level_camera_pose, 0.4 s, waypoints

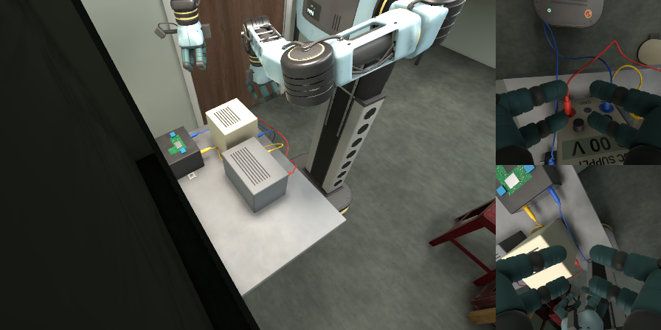R -166 422 664, 1 100 -10, -6 10 99, 19, tips 19 -18 109, 19 18 109, -19 18 110, -19 -17 109. L 30 547 667, 9 99 -12, 52 -15 -84, 18, tips 19 17 109, 19 -17 109, -19 -18 109, -19 17 109. Base. Camera 662, -3 81 59, 100 4 0
R459605416501600490494510599019t500500500i500500500m500500500r500500500 L507637417509599488552485416018t500500500i500500500m500500500r500500500 B500500500

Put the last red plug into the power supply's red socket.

R458605416501600491494509599020i500501501 L517627410506600498555495416019t500501500r500501500
